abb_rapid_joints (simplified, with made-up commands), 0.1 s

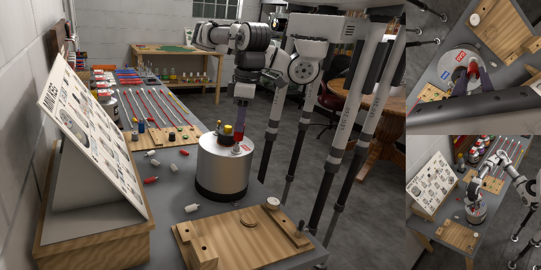R joints 50 100 -77 124 106 -94 -55, 616 89 244, 1 0 -100, 76 65 1, 26. Torso joints 657. Base. Camera 1104 533 518, -57 -70 -43, -80 60 7
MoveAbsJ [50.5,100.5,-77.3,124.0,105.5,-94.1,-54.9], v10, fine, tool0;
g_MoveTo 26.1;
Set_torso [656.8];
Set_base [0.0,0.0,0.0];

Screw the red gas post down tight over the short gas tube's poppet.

MoveAbsJ [50.6,100.0,-79.4,124.8,103.9,-92.5,-54.8], v100, fine, tool0;
g_MoveTo 20.3;
Set_base [-0.2,-0.2,0.0];
